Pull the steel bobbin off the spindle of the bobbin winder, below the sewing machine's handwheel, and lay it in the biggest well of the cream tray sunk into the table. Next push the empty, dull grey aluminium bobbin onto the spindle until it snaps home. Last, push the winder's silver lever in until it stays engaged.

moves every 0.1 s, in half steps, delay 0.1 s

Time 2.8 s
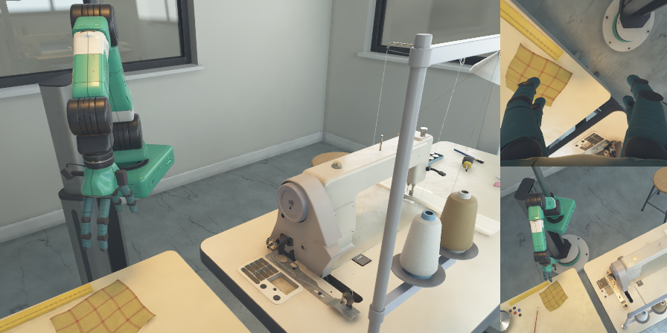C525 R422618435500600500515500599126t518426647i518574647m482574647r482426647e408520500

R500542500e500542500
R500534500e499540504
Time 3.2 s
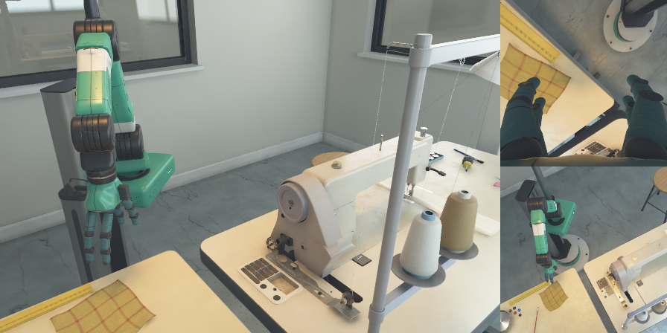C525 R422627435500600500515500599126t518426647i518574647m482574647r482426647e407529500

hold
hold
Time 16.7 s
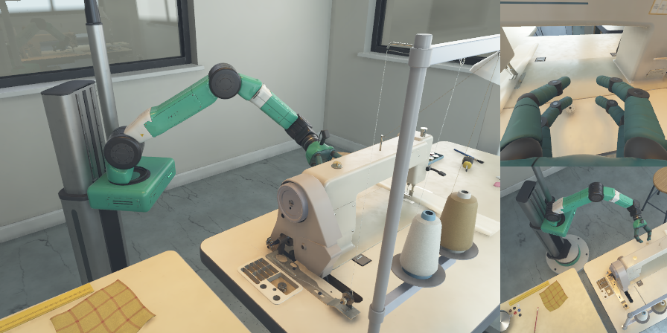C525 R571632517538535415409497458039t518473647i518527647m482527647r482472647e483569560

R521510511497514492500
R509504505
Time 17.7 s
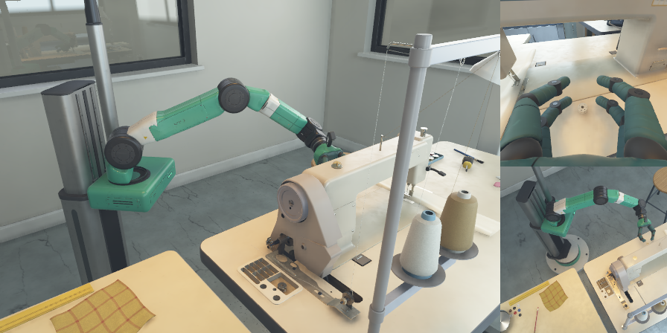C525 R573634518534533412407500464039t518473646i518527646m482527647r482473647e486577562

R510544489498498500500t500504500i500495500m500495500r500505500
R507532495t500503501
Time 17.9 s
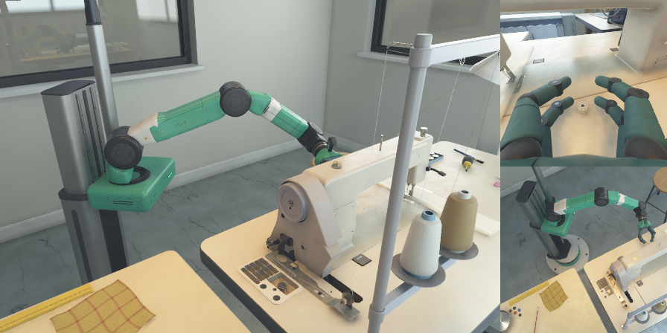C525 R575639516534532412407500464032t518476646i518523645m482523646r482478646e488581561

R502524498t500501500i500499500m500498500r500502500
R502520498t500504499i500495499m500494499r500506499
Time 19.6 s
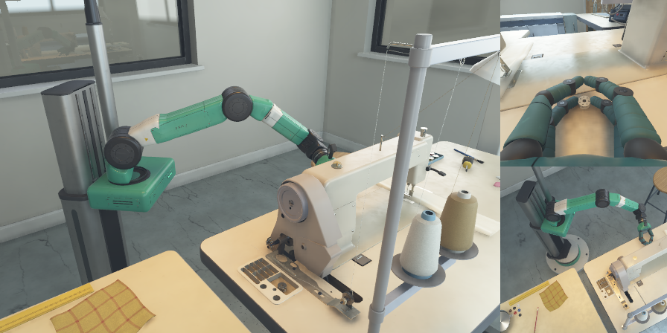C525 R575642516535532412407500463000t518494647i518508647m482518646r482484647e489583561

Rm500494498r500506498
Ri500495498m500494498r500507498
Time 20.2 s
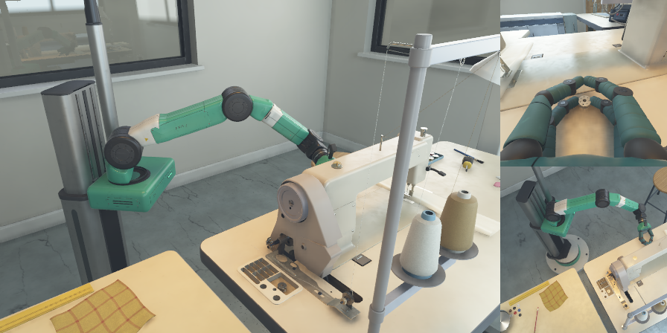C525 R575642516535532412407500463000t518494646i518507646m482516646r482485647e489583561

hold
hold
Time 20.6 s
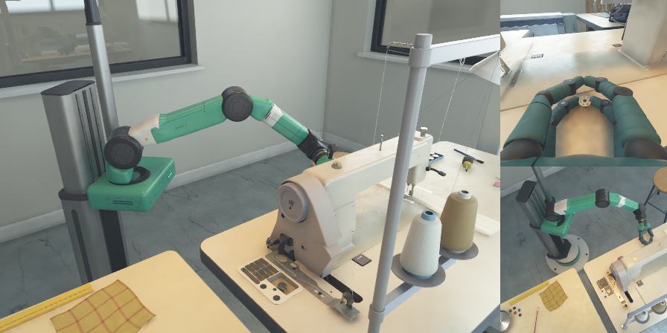C525 R575642516535532412407500463000t518494646i518507646m482516646r482486646e489583561

R498488502
R494470503504500501500
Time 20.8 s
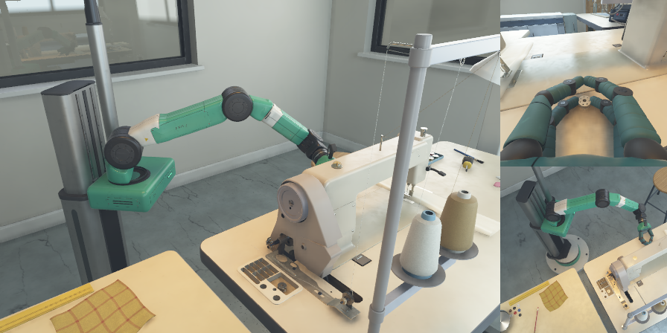C525 R575642516535532412407500463000t518494646i518507646m482517647r482485646e489583561

R480458497516502498500
R464458485531504494500
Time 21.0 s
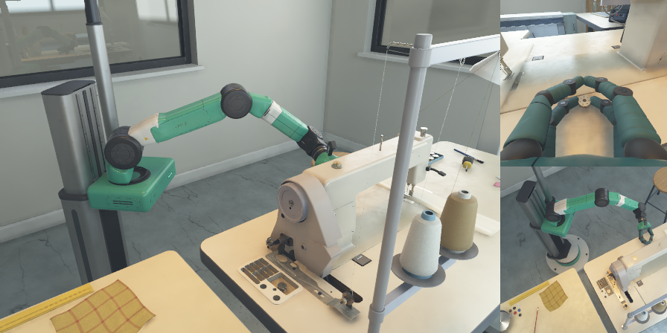C525 R572637516535538414407504464000t518494646i518507646m482517647r482485646e487577561

R438460465543506492500
R416462452551508493500
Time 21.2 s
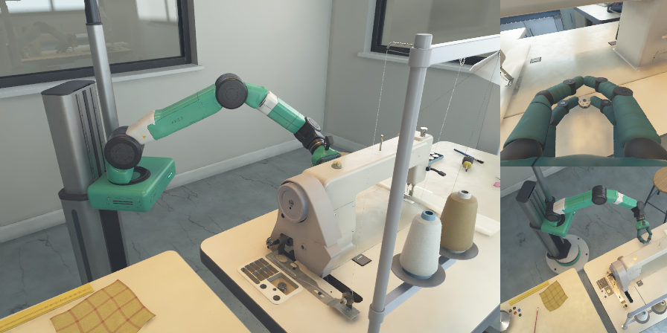C525 R568634513535547419407510466000t518494646i518507646m482517647r482485646e481566557

R403468444553510493500
R397474440552510491500
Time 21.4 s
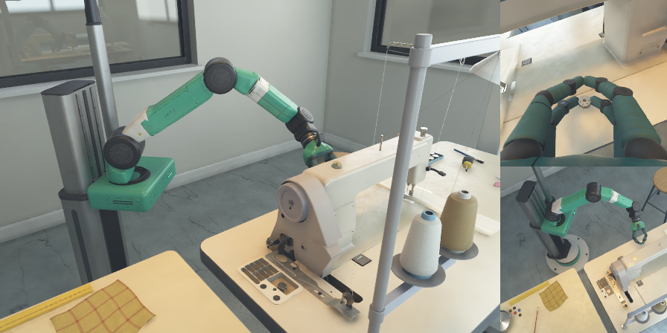C525 R558631508534560428406519472000t518494646i518507646m482517647r482485646e473552550

R393478437548510490500
R392480435546510488500
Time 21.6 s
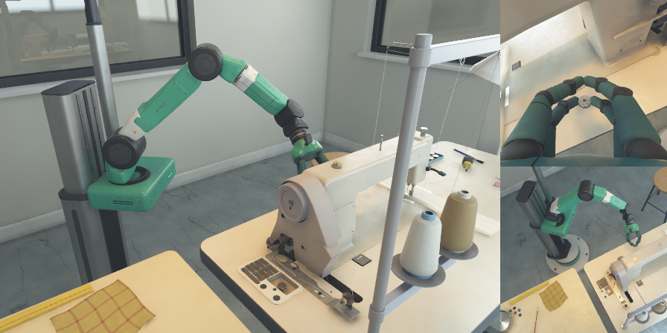C525 R544628500535572440406529480000t518494646i518507646m482517647r482485646e463542544

R393484437542510486500
R392488435539510483500
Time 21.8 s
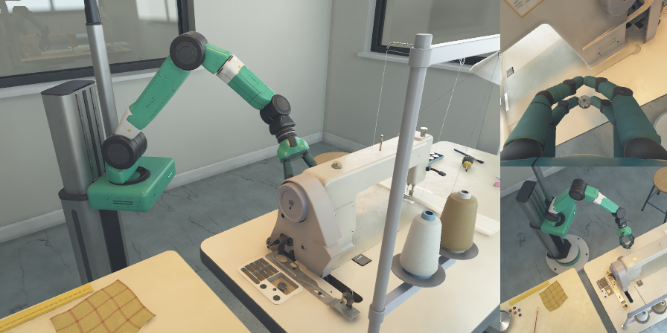C525 R536627496536577448407534486000t518494646i518507646m482517647r482485646e452534538

R392492433533508480500
R394496433529508478500
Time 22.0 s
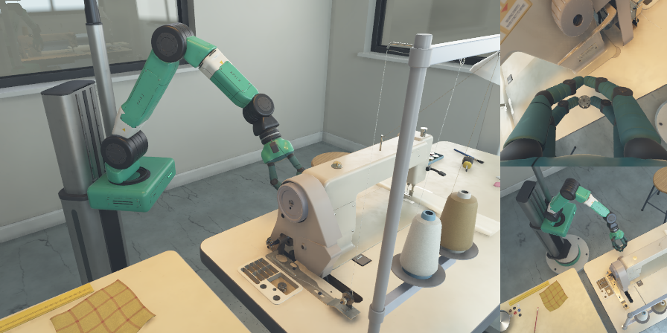C525 R525626489541580456410542494000t518494646i518507646m482517647r482485646e442529533

R397498429526508473500
R403500428522510473500
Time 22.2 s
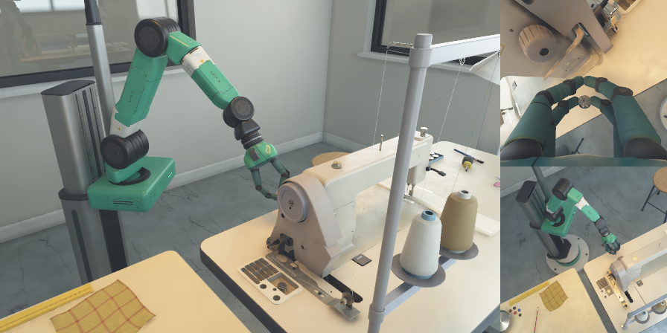C525 R514626482547580463414551501000t518494646i518507646m482517647r482485646e433526530

R422506433518510474500
R444506440511508477500
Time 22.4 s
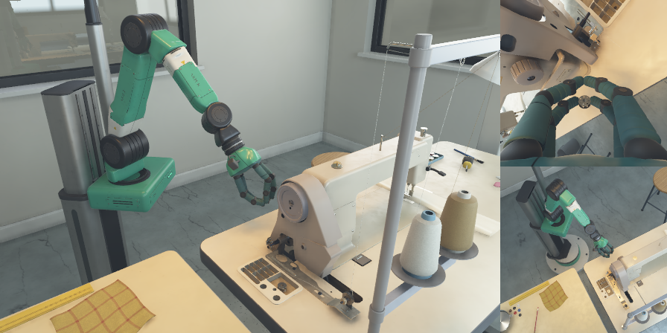C525 R505626475553578467419559508000t518494646i518507646m482517647r482485646e428524526

R457508446507508479500
R459510432505510475500
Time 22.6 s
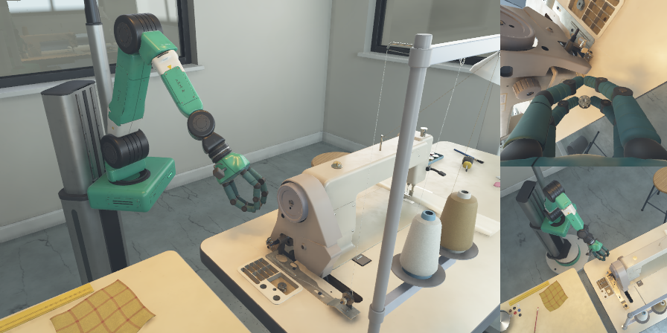C525 R500627468560573467426566512000t518494646i518507646m482517647r482485646e425524523

R462514410506514469500t500502499i500497498
R470520393505518462500
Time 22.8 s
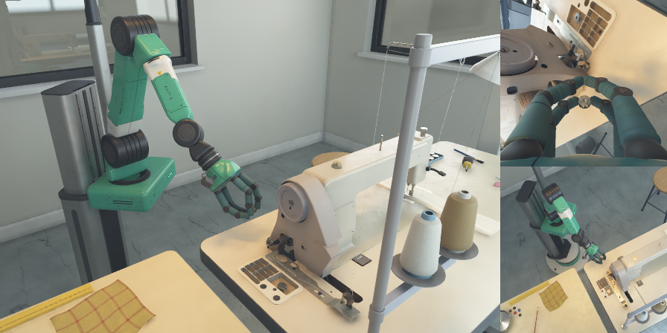C525 R497628461565568466433572516000t518494646i518507646m482517647r482485646e425526517

R481524388502522458500
R498530397500524454500
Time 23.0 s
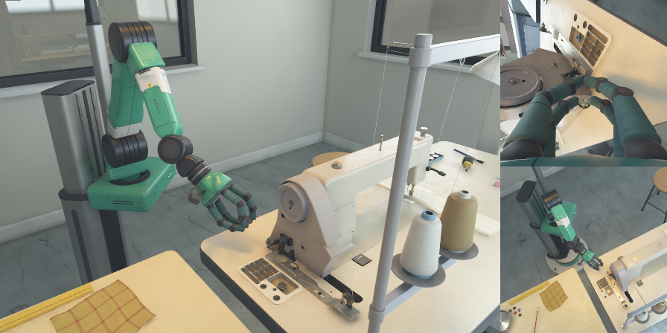C525 R495631446573556460449583523000t518494646i518507646m482517647r482485646e426530507

R514536411498524453500
R522534438497522459500
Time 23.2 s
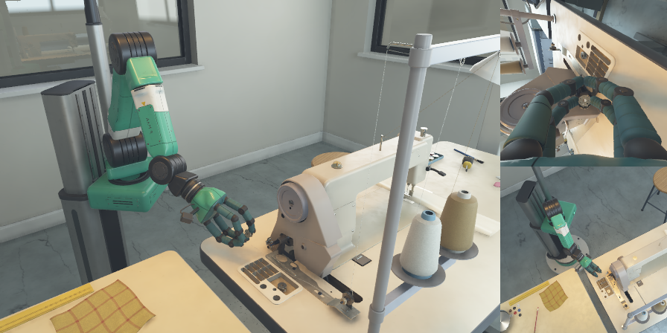C525 R496633439577546456461589526000t518494646i518507646m482517647r482485646e429537497

R523526465498518467500i500496499
R524516489499512478500
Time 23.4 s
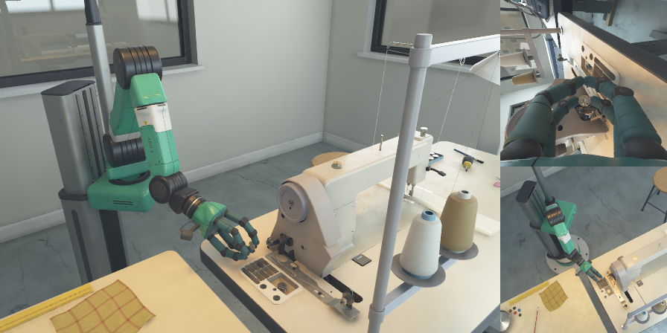C525 R498636435579537450474593527000t518494646i518507646m482517647r482485646e433543491

R524512505499506490500
R517506510499502496500
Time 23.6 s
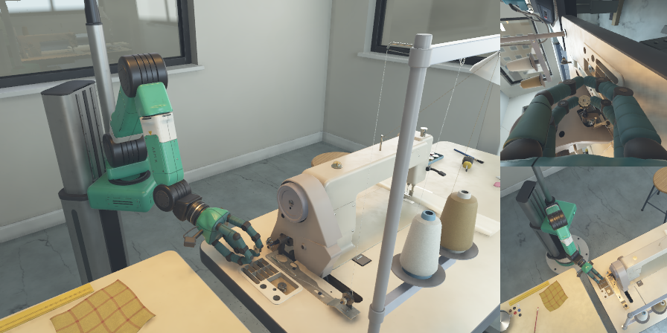C525 R501637435579533448479594528000t518494646i518507646m482517647r482485646e436546490

hold
hold
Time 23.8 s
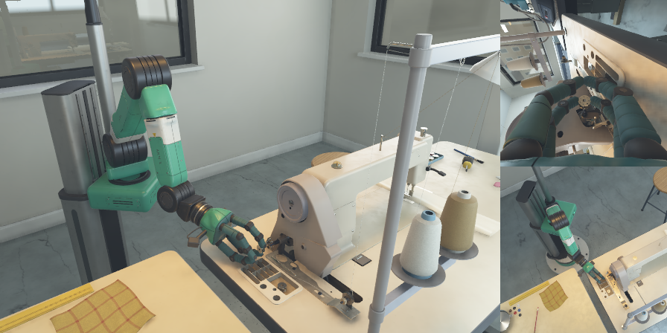C525 R502637436579532448480594527000t518494646i518507646m482517647r482485646e437546490

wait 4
R510502503
R517502506500498498500
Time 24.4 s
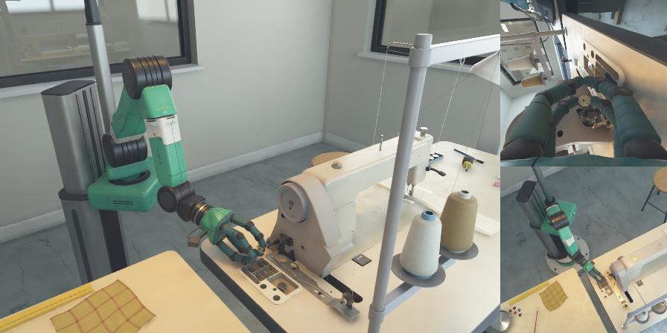C525 R502637436579532448480594527000t518494646i518507646m482517647r482485646e438546490

R519502507
R513500508502498500500
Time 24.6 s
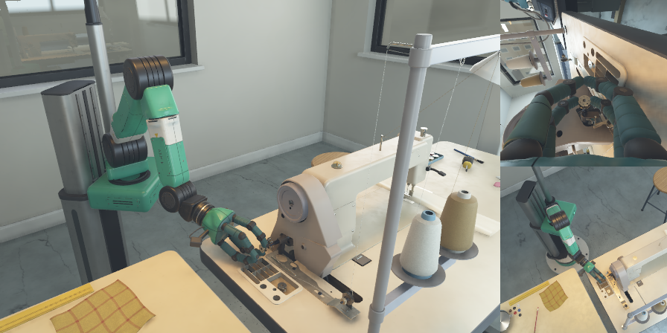C525 R504637436580532449480594527000t518494646i518507646m482517647r482485646e439547490

R511500508
R511500508
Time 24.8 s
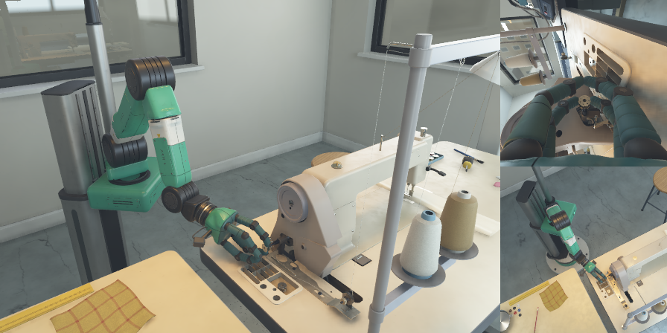C525 R505637437580532449480594528000t518494646i518507646m482517647r482485646e439546491

R511502508
R511500510
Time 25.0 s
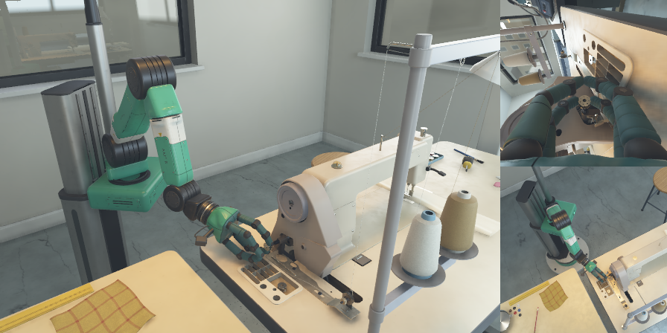C525 R506637438580532449480594528000t518494646i518507646m482517647r482485646e440547491

R513500510
R513500510
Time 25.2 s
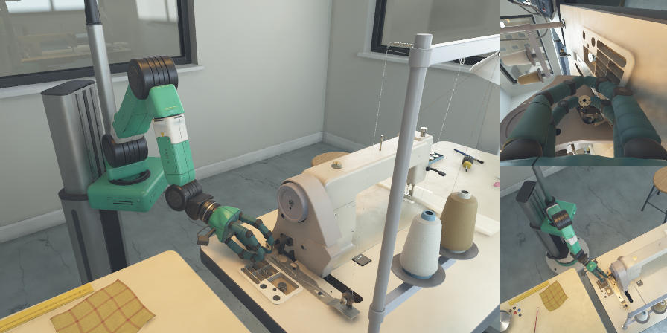C525 R507637439580532449480594528000t518494646i518507646m482517647r482485646e441546492

R511500508
R509500507
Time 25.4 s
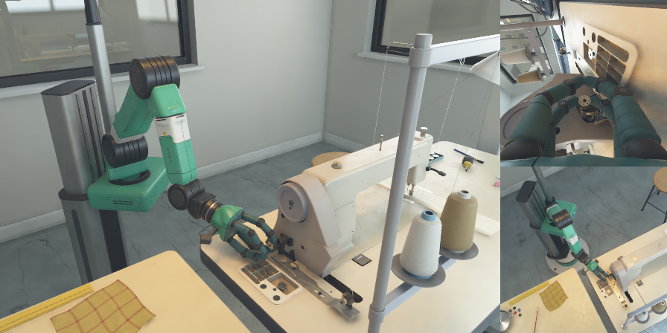C525 R509637440580532449480594528000t518494646i518507646m482517647r482485646e442546493

hold
hold
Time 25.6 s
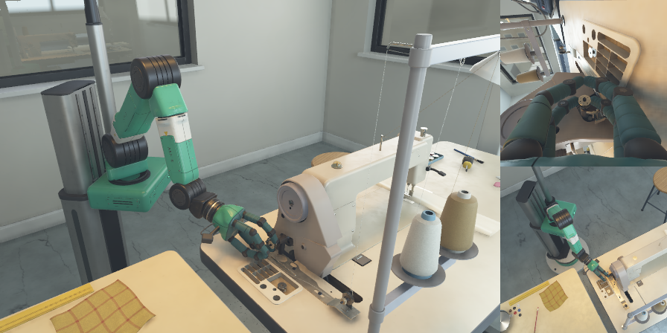C525 R509637440580532449480594528000t518494646i518507646m482517647r482485646e442546493

R500500500
R498500498
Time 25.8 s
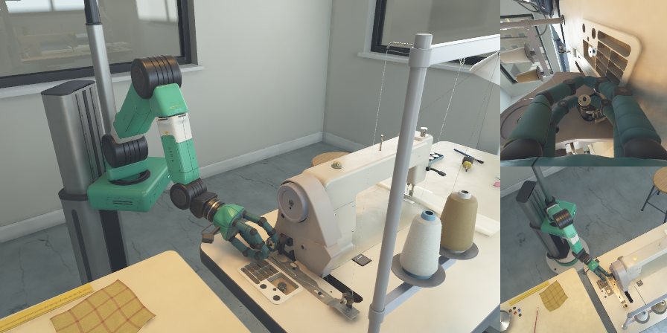C525 R509637440580532449480594528000t518494646i518507646m482517647r482485646e442546493

hold
hold
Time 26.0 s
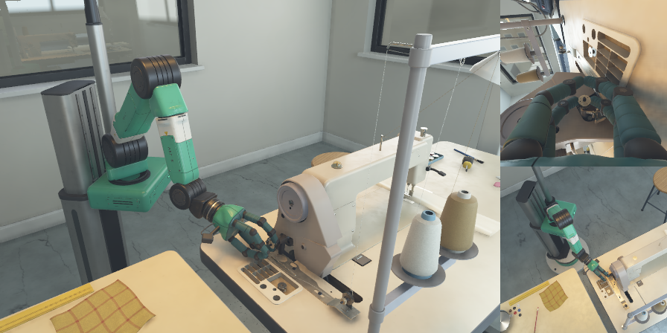C525 R509637440580532449480594528000t518494646i518507646m482517647r482485646e442546493

hold
Rt500501500i500498499m500496499r500504499
Rt500494500i500504500m500499499r500500499
Rt500487500i500512500m500503499r500495500
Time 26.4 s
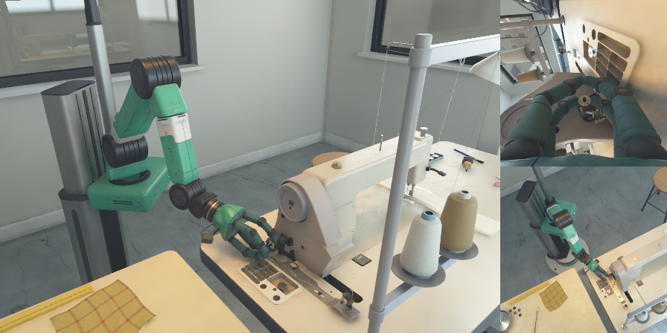C525 R509637440580532449480594528000t518493646i518508646m482517647r482485646e442546493

Rt500486500i500513501m500504500r500494500
Rm500504500r500494500
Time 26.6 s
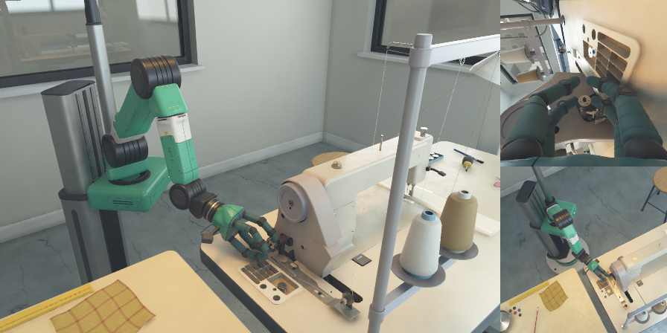C525 R509637440580532449480594528018t518482646i518516646m482519646r482482646e442546493

Rr500497500
Ri500502500m500501500
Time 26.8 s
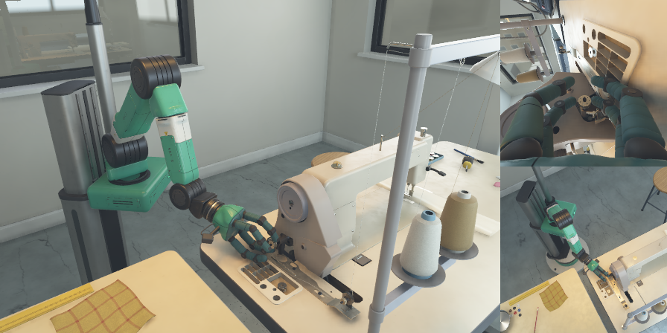C525 R509637440580532449480594528026t518479646i518520647m482521646r482479646e442546493

hold
R492500497
R479498491
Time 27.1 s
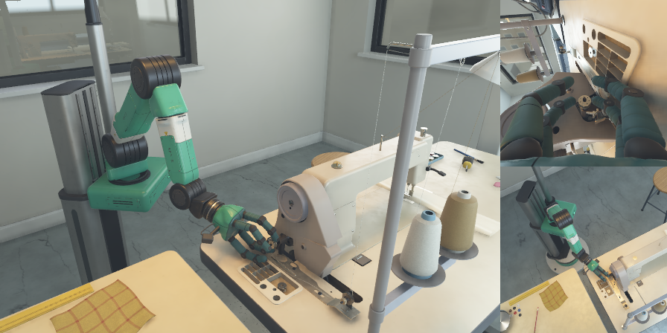C525 R509637440580532449480594528026t518479646i518521647m482521646r482479646e442546493

R468494498
R463492517
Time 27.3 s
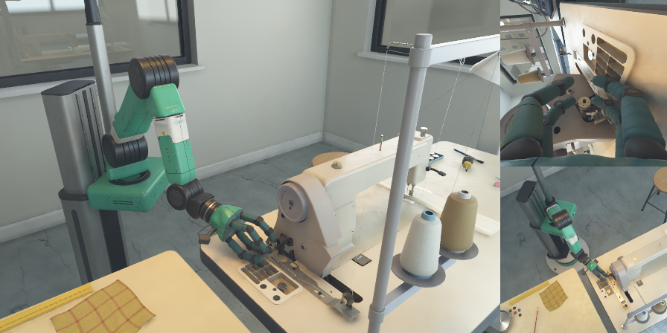C525 R505637439580533449480594528026t518479646i518521647m482521646r482479646e439546492

R469488536
R478490543
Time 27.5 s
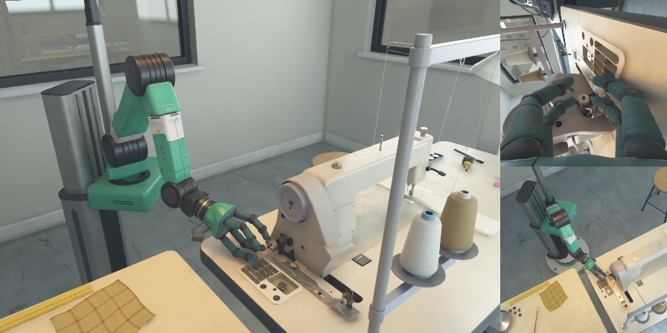C525 R502636443580532449480594528026t518479646i518521647m482521646r482479646e438544493

R496494542
R517500537
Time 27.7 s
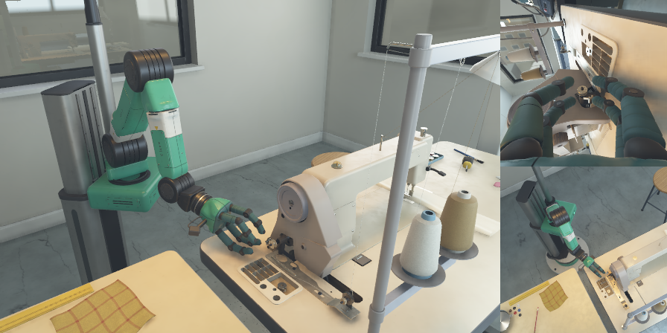C525 R501635447580532449480594528026t518479646i518521647m482521646r482479646e438542495

R529502524
R527502512
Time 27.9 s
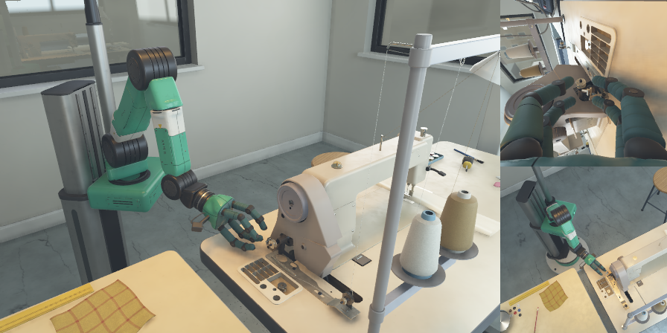C525 R504635450580532449480594528026t518479646i518521647m482521646r482479646e440542497

R518500498
R513500492
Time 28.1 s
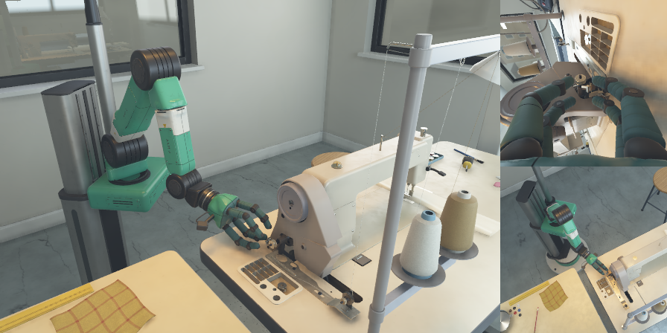C525 R506635450580532449480594528026t518479646i518521647m482521646r482479646e442543498

R510500487
R508500487
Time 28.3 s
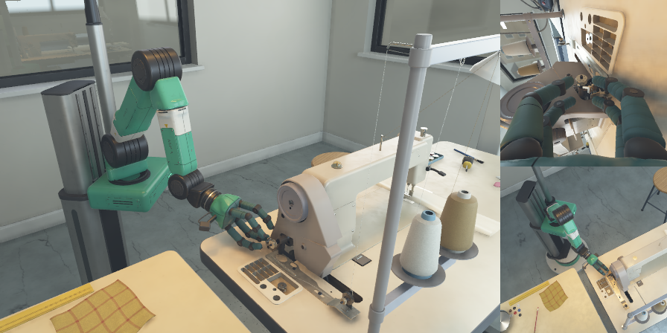C525 R507635449580533449480594528026t518479646i518521647m482521646r482479646e442543498

R508500489
hold
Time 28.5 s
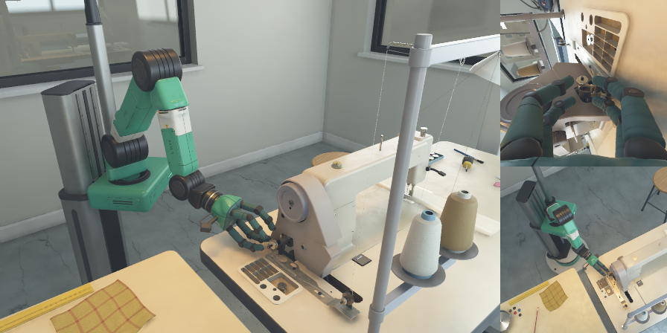C525 R508635448580533449479594528026t518479646i518521647m482521646r482479646e442543497

Rm500500501
R503500496
hold
R495498503
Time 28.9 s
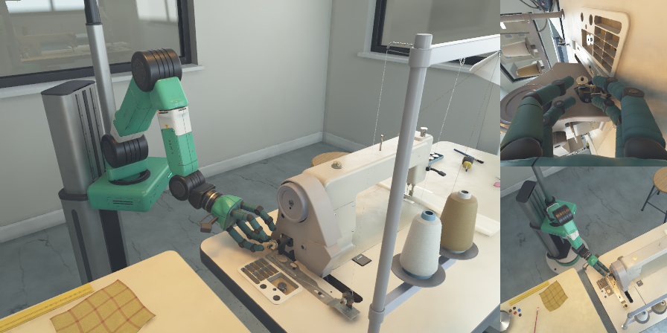C525 R508635448580533450479594528026t518479646i518521647m482521646r482479646e442543497

R484496514m500500501
R469492522t500493500i500508500m500508500r500492500
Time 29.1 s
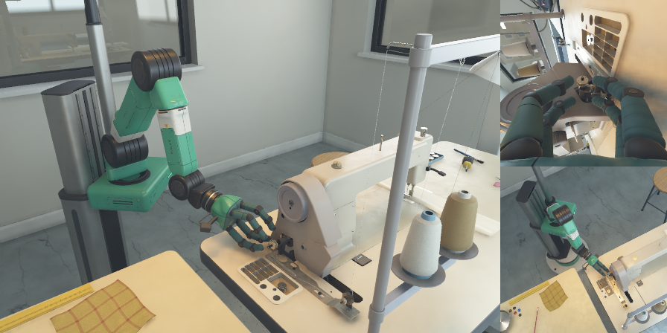C525 R506635449580533449479594528026t518479646i518521647m482521647r482479646e441542498

R457482522
R451474520t500490500i500511500m500511500r500489500
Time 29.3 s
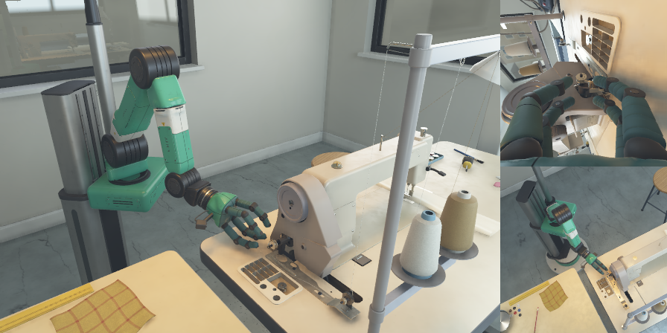C525 R501633452580532449480594528039t518472646i518527647m482528647r482472646e439540499

R449472515t500490500i500511500m500510500r500489500
R454474512t500490500i500510500m500510500r500490500
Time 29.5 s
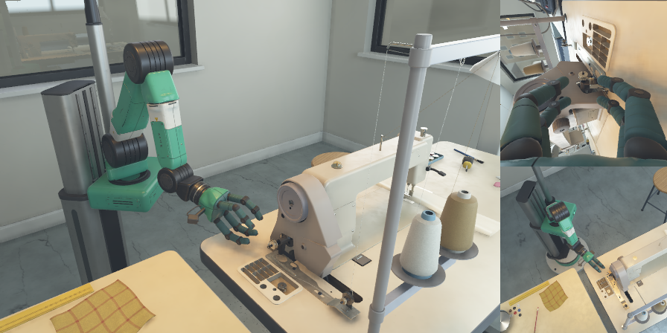C525 R497630453580532449480594528049t518467647i518532647m482532647r482467646e435537500

R467480508t500492500i500509500m500509500r500492500
R481488506
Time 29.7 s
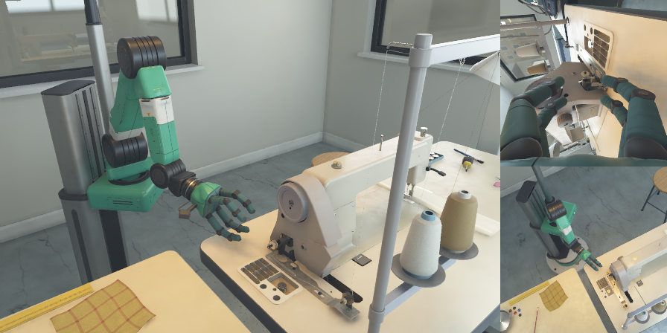C525 R493628454580532449480594528061t518462647i518538647m482538647r482462646e431535502

R492496503m500503500
hold
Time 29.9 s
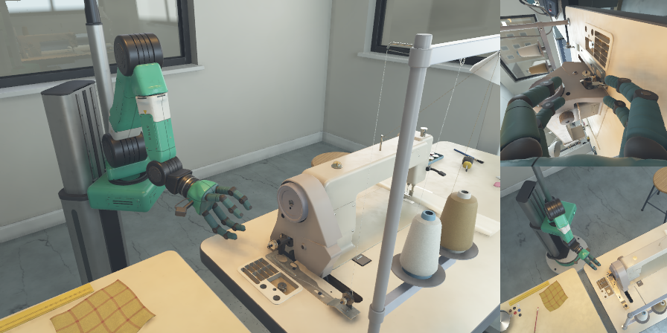C525 R492628455580532449480594528065t518460647i518541647m482541647r482460646e430534502

hold
hold
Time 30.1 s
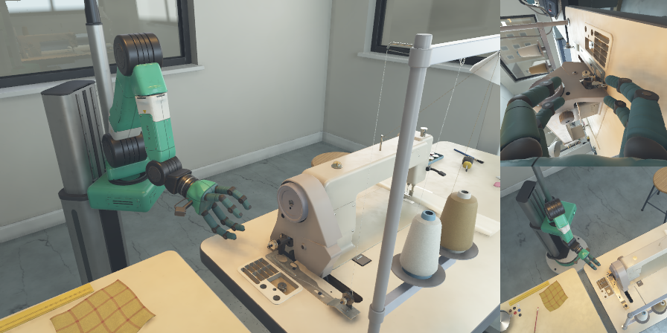C525 R492628455580532449480594528066t518459647i518541647m482541647r482460646e430534502

hold
hold
